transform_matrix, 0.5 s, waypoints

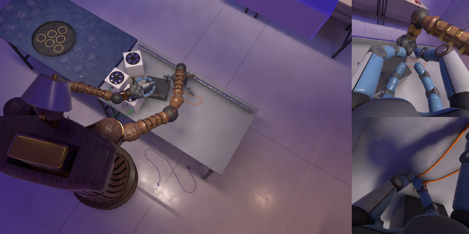R 787 -500 799, 0 0 -100, -93 36 0, 0, tips 0 -1 179, 139 0 163, 2 15 177, -143 0 160. L 618 -321 1066, 70 -67 -24, -8 -42 90, 34, tips 0 27 179, 27 0 179, 0 -27 179, -27 0 179. Base. Camera -277 -612 2877, 35 3 -93, 22 -97 5
right matrix: -0.359 -0.933 -0.002 0.787 -0.933 0.359 0.002 -0.500 -0.001 0.003 -1.000 0.799; gripper: 0.000; thumb: 0.000 -0.001 0.179; index: 0.139 0.000 0.163; middle: 0.002 0.015 0.177; ring: -0.143 0.000 0.160
left matrix: 0.707 -0.085 0.702 0.618 0.614 -0.419 -0.669 -0.321 0.351 0.904 -0.244 1.066; gripper: 0.034; thumb: 0.000 0.027 0.179; index: 0.027 0.000 0.179; middle: 0.000 -0.027 0.179; ring: -0.027 0.000 0.179
base: 0.000 0.000 0.000

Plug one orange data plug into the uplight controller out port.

right matrix: -0.400 -0.916 0.005 0.779 -0.916 0.400 0.000 -0.521 -0.002 -0.004 -1.000 0.797; thumb: 0.000 0.013 0.171; index: 0.129 0.000 0.170; middle: 0.000 -0.003 0.167; ring: -0.131 0.000 0.169
left matrix: 0.707 -0.084 0.702 0.619 0.614 -0.419 -0.669 -0.321 0.350 0.904 -0.244 1.066
